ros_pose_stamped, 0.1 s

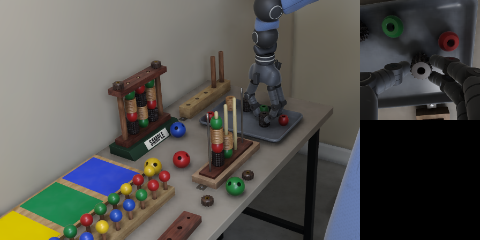R 650 -327 48, 1 0 -100, -100 3 -1, 29, tips 0 -27 177, 15 25 178, -15 25 178. Base. Camera -247 945 840, 63 -62 -46, -73 -68 -7
pose: {position: {x: 0.6499, y: -0.3275, z: 0.0478}, orientation: {x: -0.695, y: 0.719, z: -0.002, w: 0.005}}
gripper: {position: 0.0292}
thumb: {thumb_x: 0.0000, thumb_y: -0.0267, thumb_z: 0.1766}
index: {index_x: 0.0152, index_y: 0.0247, index_z: 0.1781}
middle: {middle_x: -0.0152, middle_y: 0.0251, middle_z: 0.1783}
base: {forward: 0.0000, left: 0.0000, turn_left: 0.000}

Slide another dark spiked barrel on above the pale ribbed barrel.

pose: {position: {x: 0.6498, y: -0.3275, z: 0.0478}, orientation: {x: -0.696, y: 0.718, z: -0.002, w: 0.005}}
gripper: {position: 0.0141}
thumb: {thumb_x: 0.0000, thumb_y: -0.0236, thumb_z: 0.1757}
index: {index_x: 0.0152, index_y: 0.0224, index_z: 0.1772}
middle: {middle_x: -0.0152, middle_y: 0.0227, middle_z: 0.1774}
base: {forward: -0.0001, left: 0.0000, turn_left: 0.000}
